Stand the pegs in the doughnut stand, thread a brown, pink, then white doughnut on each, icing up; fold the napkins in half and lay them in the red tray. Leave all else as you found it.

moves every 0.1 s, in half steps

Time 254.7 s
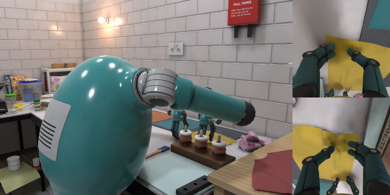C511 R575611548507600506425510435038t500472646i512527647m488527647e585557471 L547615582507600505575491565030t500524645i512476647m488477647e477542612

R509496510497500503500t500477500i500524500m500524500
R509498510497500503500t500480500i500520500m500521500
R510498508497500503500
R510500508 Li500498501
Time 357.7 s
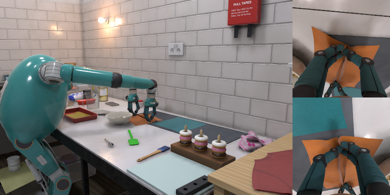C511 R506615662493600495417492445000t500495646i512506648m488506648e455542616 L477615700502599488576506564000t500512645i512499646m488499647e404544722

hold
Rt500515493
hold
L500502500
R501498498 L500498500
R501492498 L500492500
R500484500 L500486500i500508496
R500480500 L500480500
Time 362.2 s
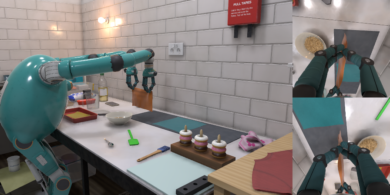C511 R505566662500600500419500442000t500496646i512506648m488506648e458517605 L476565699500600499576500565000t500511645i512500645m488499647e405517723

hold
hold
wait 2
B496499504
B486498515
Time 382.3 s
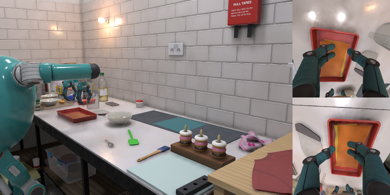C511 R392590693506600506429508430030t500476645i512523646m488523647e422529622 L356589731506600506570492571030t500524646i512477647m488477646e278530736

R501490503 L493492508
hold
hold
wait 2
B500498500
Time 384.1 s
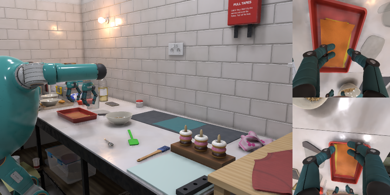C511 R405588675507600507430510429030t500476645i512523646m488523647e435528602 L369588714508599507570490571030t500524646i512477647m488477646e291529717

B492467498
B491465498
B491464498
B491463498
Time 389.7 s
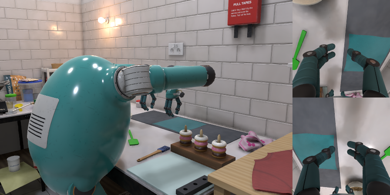C511 R539589597508599506425510434030t500476645i512523646m488523647e563528524 L505588638508599506575490566030t500524646i512477647m488477646e427529647

R518518521 L520518517
R523520527 L525520521500502500500
R528524530500502500500 L529524527
R533528534 L537528529
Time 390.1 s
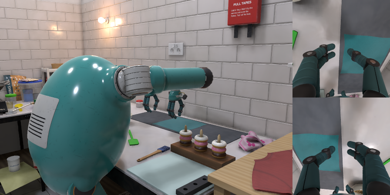C511 R544593602508600506425510435030t500476645i512523646m488523647e561531527 L511592642508600506575490565030t500524646i512477647m488477646e431532646

R535534539 L541534535
R538538544503502499500 L544536538503502499500
R538538543 L541536535
R535538535 L536536531
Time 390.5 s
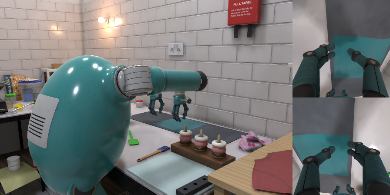C511 R552601611508600506424510436030t500476645i512523646m488523647e556535533 L520600650508599506576490565030t500524646i512477647m488477646e440536643

R527538526 L528538524
R519538519 L520538517
R513534513 L513534511
R508530507 L510530508
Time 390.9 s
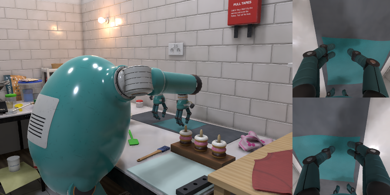C511 R557609615508600506424510436030t500476645i512523646m488523647e551540537 L524608654508599506576490565030t500524646i512477647m488477646e446540640

R507524504 L507522504
R503516503 L504514501
R501508503 L501508503
hold
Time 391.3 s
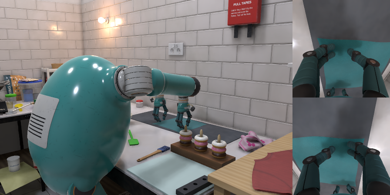C511 R558613616508599506424510436030t500476645i512523646m488523647e550542538 L525612655508599507576489565030t500524646i512477647m488477646e447542639

hold
hold
R500504500 L501504498
R500508500 L500508500
R500512500 L500512500
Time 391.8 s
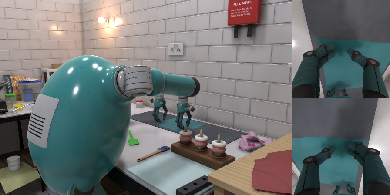C511 R558614616508599506424510436030t500476645i512523646m488523647e550543538 L526613655508599507576489565030t500524646i512477647m488477646e447543639

R500512500 L500512500
R500510500 L500510500
R500506500 L500506500
hold
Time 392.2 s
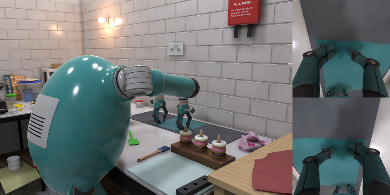C511 R558615616508599506424510436029t500476645i512523646m488523647e549544539 L525614655508599507576489565030t500524646i512477647m488477646e448544638

hold
R500504500
hold
Ri500501501
Rm500501500 Lm500499501
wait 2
R498504499 L498502499
R495504496 L495504496
R492504493i500502501 L492504493
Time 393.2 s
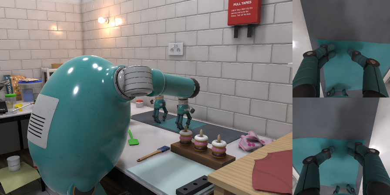C511 R557615616508599506424510436029t500476645i512521646m488523646e550544538 L525614654508599507576489565029t500524646i512478646m488478646e447544639

R489504490 L489502490m500497501
R485504489i500505502e510494491 L485502489i500497501m500496501
R485504489i500506502m500502501 L484502490m500495501
R485502489i500507502 L484502490i500496501
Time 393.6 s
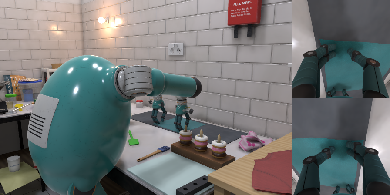C511 R555615614509599507424511436027t500476645i512519646m488522646e552543536 L523614652509599507576489565028t500524646i512479646m488479646e444543640

R484504486i500508502m500503501 L485504489m500495501
R486504487i500508502 L485504489
R486504487i500508502m500503501 L485504489i500496501m500495501
R483504488i500509502 L485502489i500495501
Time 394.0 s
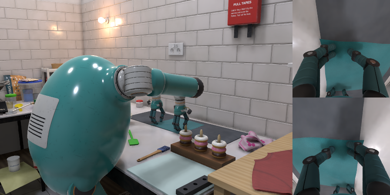C511 R552615611508599507424511436028t500476645i512520646m488522646e554543534 L520614650509599507576489565028t500524646i512479646m488479646e441543642

R483504488i500509502m500503501 L485502489m500494501
R486504487i500509502 L485504489i500495501
R486504487i500509502m500503501 L485504489
R484506486i500509502m500503501 L485504489
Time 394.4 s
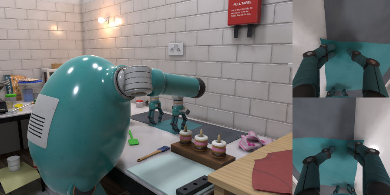C511 R549615609508599507424511436029t500476645i512522646m488523647e555543532 L517614648509599507576489565030t500524646i512478646m488477646e438543643

R483506488 L484504490i500495501
R484508486i500509502 L485504489
R484510486 L485506489
R487508489i500504500 L484508490
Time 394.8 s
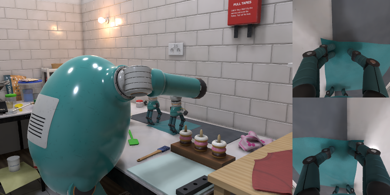C511 R546616607508599507424511436032t500476645i512526647m488524647e556543531 L514614646509599507576489565031t500524646i512476647m488476646e435543644

R489506490i500502500m500499499 L486506491
R491504490i500502501 L490502492i500501500m500498501
R494504494i500501501 L494502494m500499501
R497502497i500501501m500499500
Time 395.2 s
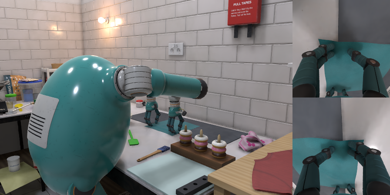C511 R544616605508599507424511436031t500476645i512525647m488523646e557543530 L512615644508599507576489565032t500524646i512475647m488475647e433543644

Ri500501501 L498502499i500501500m500499501
Li500501500m500499501
Ri500501501 Li500501500
Lm500499500
R500504500i500501500
R500502500 Lm500499500
R500496500i500501500 L500494500m500499500
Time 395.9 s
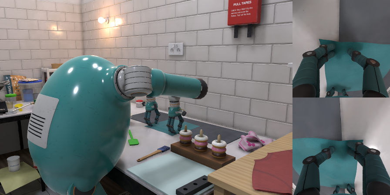C511 R544616605508599506424510436030t500476645i512524647m488523647e557543530 L512615644508599507576489565031t500524646i512477647m488476647e433543644

R500488500 L502486501m500499500
R503478503499500502500i500499500 L505480504497500501500m500501500
R505478504 L505480504
R506486502 L505486504499502502500
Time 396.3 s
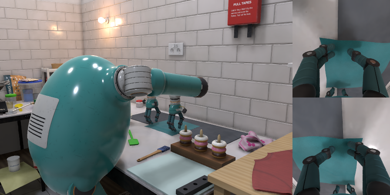C511 R544612605507600506424509436030t500476645i512524647m488523647e557542530 L512611644508600506576491565031t500524646i512477647m488476647e433541645

L502496501
hold
R497500501
hold
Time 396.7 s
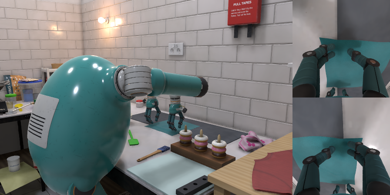C511 R544612605507600506424509436030t500476645i512523647m488523647e557541530 L512611644507600506576491564030t500524646i512477647m488477647e434541644

hold
R512498508496500505500t500495500i500505500m500505500 L511498510496498505500t500505500i500495500m500495500
R523496518490500509500 L523494520492498510500
R530494523489500513500i500504500 L530492523489500513500i500496500
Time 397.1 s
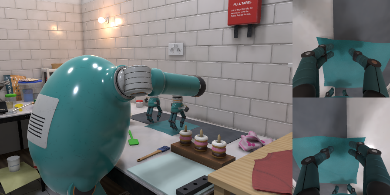C511 R547611608503600502424503435038t500472646i512527647m488527647e555541532 L515610647502600502576497565038t500528646i512473647m488473647e438541643

R528496522489500513500 L528494522490500511500
R528496522492500512500m500501500 L527496520492500512500
R526498522492500510500 L527496520492500510500
R523504518494500506500 L523502518495500509500
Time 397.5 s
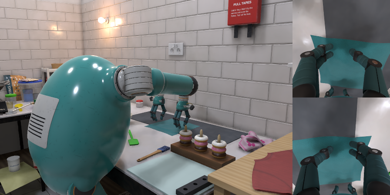C511 R553610612493600495424492436040t500471645i512528647m488528647e548541541 L521609651494600495576508565040t500529646i512472647m488472647e451541637

R520510517496500505500 L520510517496500505500
R515512511 L515512511
R512510508 L512508508
R507506504 L505506504502500501500
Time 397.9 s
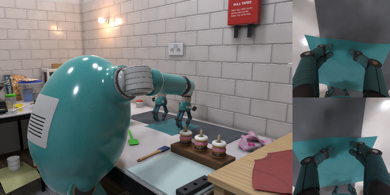C511 R556613614491599494424489436040t500471645i512528647m488528647e541542547 L524611653492599493576510564040t500529646i512472647m488472647e459542631

hold
hold
hold
R500506500 L500504500
R500510500 L500510500
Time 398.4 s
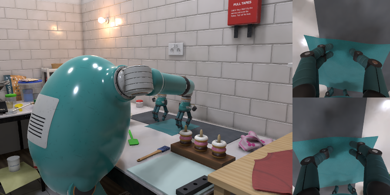C511 R556613614492599494424490436040t500471645i512528647m488528647e540542547 L524612653492599494576510565040t500529646i512472647m488472647e459542631

R500512500 L500512500
R500512500 L500512500
R500510500 L500508500
R500506500 L500506500
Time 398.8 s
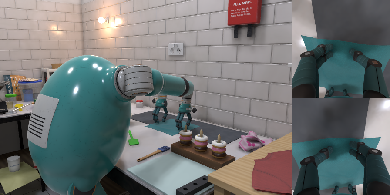C511 R556615614492599494424490436039t500471645i512528647m488528647e539543548 L524614653492599494576510565040t500529646i512472647m488472647e460543630

R500506500
hold
hold
R497504497 L498502499
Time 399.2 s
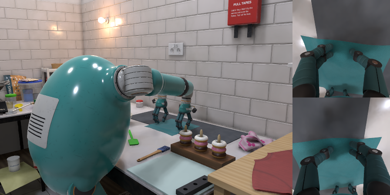C511 R556615615492600494424490436039t500472645i512528647m488528647e539543548 L524614653492599494576510565040t500529645i512472647m488472647e460543630

R495504496t500498501 L495502496
R494504494 L493502496
R490504492 L493504496
R490506492 L491504495
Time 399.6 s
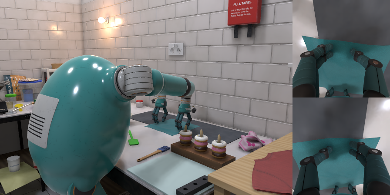C511 R555615614493600494424491436042t500468646i512528647m488528647e542544546 L523614653492600494576510565042t500531646i512472647m488472647e458543632

R490506492t500502500 L492504493
R490506492t500504500 L492504493t500497500
R491506490497500503500 L490504492
R489506490t500506499 L489504494t500496500
